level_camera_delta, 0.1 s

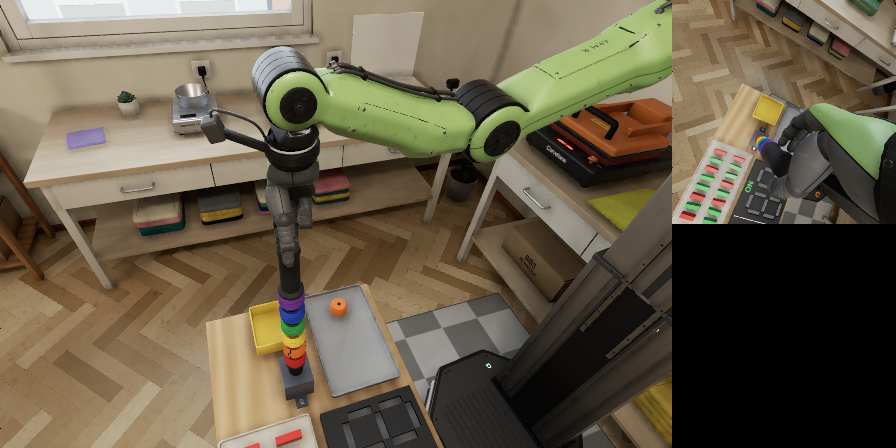R -48 393 349, 10 81 -58, -11 58 80, 46, tips 15 17 124, 24 78 125, 6 78 125, -10 40 65. Base. Camera 815, 3 69 72, 100 -5 0

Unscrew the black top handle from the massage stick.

R500500500500500500506t500496500i500502500m500502500r500500501 B500500500
